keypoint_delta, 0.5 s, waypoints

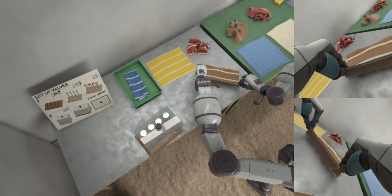R 567 1192 638, -15 92 36, -35 -39 85, 0, tips 20 52 154, 28 65 155, 6 61 154. L 293 1192 710, 2 97 26, -4 26 -97, 0, tips 21 -49 154, 32 -62 155, 6 -60 153. Base. Camera 1268, -6 91 42, 100 6 0

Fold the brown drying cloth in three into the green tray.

R508457538504498508507497509t505532486i501478490m501491495 L509456541501499503503498503t504468486i496521491m500507496 B500500500
